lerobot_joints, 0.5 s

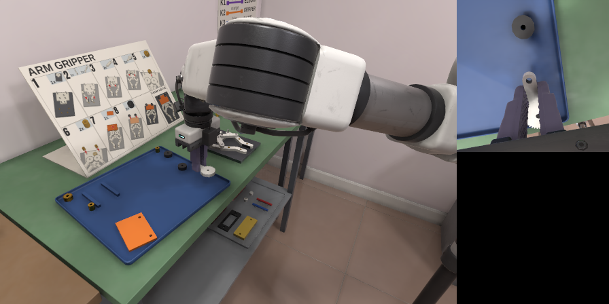R joints -53 107 106 106 77 71 -44, 730 26 51, 0 0 -100, -7 -100 0, 13. Torso joints 629. Base. Camera 362 499 467, 43 -73 -53, -85 -53 4
{"j1.pos": -53.0, "j2.pos": 107.2, "j3.pos": 105.9, "j4.pos": 105.8, "j5.pos": 77.1, "j6.pos": 70.6, "j7.pos": -44.0, "grip.pos": 12, "t1.pos": 629.0, "forward.pos": 0.0, "left.pos": 0.0, "turn_left.pos": 0.0}

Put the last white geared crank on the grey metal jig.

{"j1.pos": -46.2, "j2.pos": 105.4, "j3.pos": 103.1, "j4.pos": 101.8, "j5.pos": 76.9, "j6.pos": 74.4, "j7.pos": -19.1, "grip.pos": 0, "t1.pos": 629.0, "forward.pos": 0.0, "left.pos": 0.0, "turn_left.pos": 0.0}
